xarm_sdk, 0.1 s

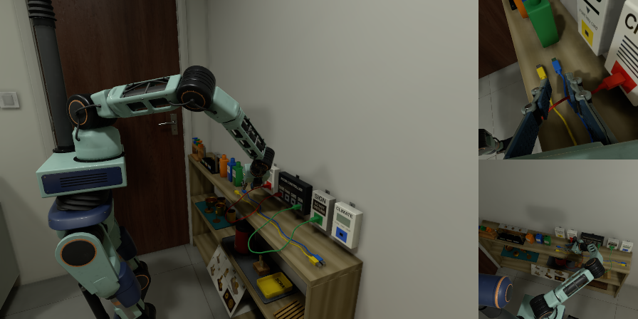R 590 41 65, 15 73 -66, 98 -20 0, 28. Base. Camera 113 -924 501, 39 88 -28, 91 -41 0
arm.set_servo_cartesian([589.6, 40.9, 65.0, 179.7, -48.4, 78.9])
arm.set_gripper_position(170)
base.move(0.0, 0.0, 0.0)

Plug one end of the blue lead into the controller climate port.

arm.set_servo_cartesian([596.3, 65.0, 57.0, 179.7, -48.4, 83.4])
